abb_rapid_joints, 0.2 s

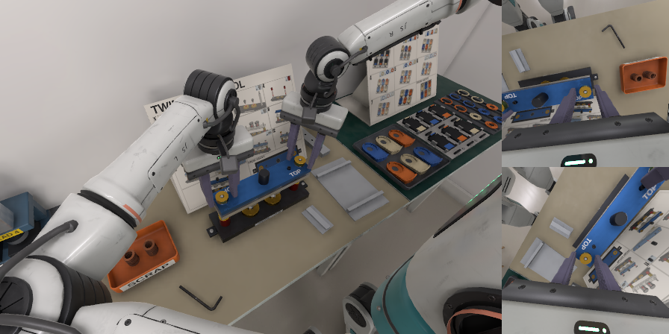R joints 121 4 -126 90 -55 61 130, 444 -5 144, 0 0 -100, 89 46 0, 46. L joints 87 49 -84 106 -91 94 -127, 451 220 143, 1 0 -100, 7 100 0, 46. Torso joints 363. Base. Camera 157 343 605, 54 -37 -76, -54 -84 2
T_ROB_R: MoveAbsJ [120.8,3.9,-126.1,90.4,-54.8,61.1,129.8], vmax, fine, tool0;
T_ROB_R: g_MoveTo 45.9;
T_ROB_L: MoveAbsJ [87.4,48.5,-84.1,105.8,-90.9,94.1,-126.9], vmax, fine, tool0;
T_ROB_L: g_MoveTo 45.9;
Set_torso [363.1];
Set_base [0.0,0.0,0.0];

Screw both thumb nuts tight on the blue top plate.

T_ROB_R: MoveAbsJ [121.7,4.3,-125.3,90.3,-54.2,62.3,129.4], vmax, fine, tool0;
T_ROB_R: g_MoveTo 48.9;
T_ROB_L: MoveAbsJ [88.4,48.4,-83.5,105.8,-89.9,95.3,-126.8], vmax, fine, tool0;
Set_base [0.1,0.1,0.0];
